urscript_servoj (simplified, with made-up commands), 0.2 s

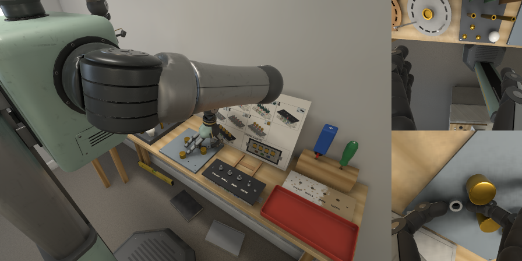R joints 74 18 -106 84 -66 -10 15, 488 -61 1, -4 4 -100, -77 64 5, 23, tips 0 -21 129, 23 101 130, 0 19 130, -23 102 129. L joints -8 126 13 128 -68 29 -130, 389 388 349, 0 0 -100, 0 -100 0, 126, tips 0 76 145, 23 -74 147, 0 -74 147, -23 -74 147. Torso joints 820. Base. Camera -64 -496 654, 58 54 -61, 64 -77 -6
right: servoj([1.2989, 0.3083, -1.8538, 1.4598, -1.1571, -0.1685, 0.2663])
right: rq_move(208)
right: set_thumb([0.000, -0.021, 0.129])
right: set_index([0.023, 0.101, 0.130])
right: set_middle([0.000, 0.019, 0.130])
right: set_ring([-0.023, 0.102, 0.129])
left: servoj([-0.1365, 2.1993, 0.2240, 2.2301, -1.1929, 0.5093, -2.2660])
left: rq_move(0)
left: set_thumb([0.000, 0.076, 0.145])
left: set_index([0.023, -0.074, 0.147])
left: set_middle([0.000, -0.074, 0.147])
left: set_ring([-0.023, -0.074, 0.147])
set_torso([0.820])
set_base([0.000, 0.000, 0.0000])

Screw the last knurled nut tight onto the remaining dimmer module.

right: rq_move(223)
right: set_thumb([0.000, -0.016, 0.129])
right: set_index([0.023, 0.102, 0.130])
right: set_middle([0.000, 0.014, 0.130])
